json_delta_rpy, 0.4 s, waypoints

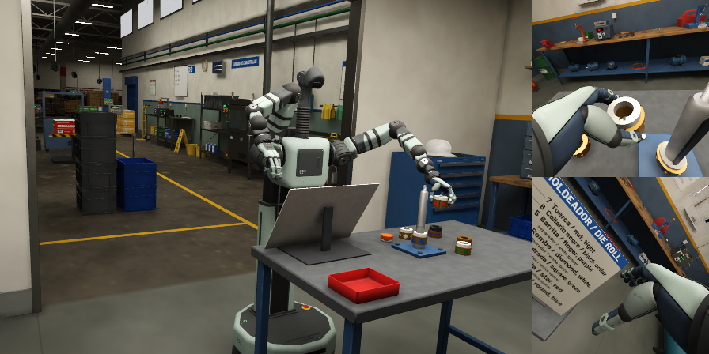R 384 -350 296, 0 0 -100, 100 0 0, 81, tips 13 -10 103, 18 89 104, 3 90 105, -11 90 102. L 605 315 195, 32 -56 -77, -87 -50 0, 52, tips 13 -7 105, 20 -71 105, 5 -72 105, -9 -36 47. Base. Camera 1774 -1181 546, -85 50 -16, 49 87 5

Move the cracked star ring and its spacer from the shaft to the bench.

{"right": {"position": {"x": 0.3, "y": -0.1, "z": -0.2}}, "left": {"position": {"x": -32.6, "y": 55.2, "z": -126.9}, "grip": 0.47, "thumb": {"thumb_x": 3.4, "thumb_y": -33.6, "thumb_z": -8.0}, "index": {"index_x": -1.1, "index_y": 14.8, "index_z": -1.7}, "middle": {"middle_x": 0.0, "middle_y": 16.8, "middle_z": -3.8}, "ring": {"ring_x": 0.0, "ring_y": -0.1, "ring_z": 0.0}}, "base": {"forward": -0.2, "left": 0.1, "turn_left": 0.0}}
